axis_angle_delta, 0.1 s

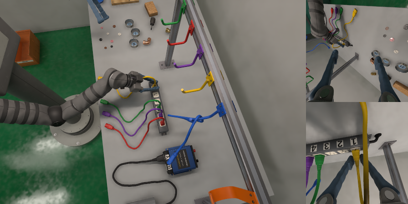R 749 -53 74, 80 12 -59, -14 99 0, 20. L 489 265 232, 44 -55 -71, 1 79 -61, 124. Camera 685 -451 910, 5 34 -94, 100 -6 3

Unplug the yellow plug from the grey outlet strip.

right position: -0.2 -0.1 0.5; rotation: 0.36 -0.93 0.00 1.1; gripper: 0.0
left position: 0.0 0.0 0.0
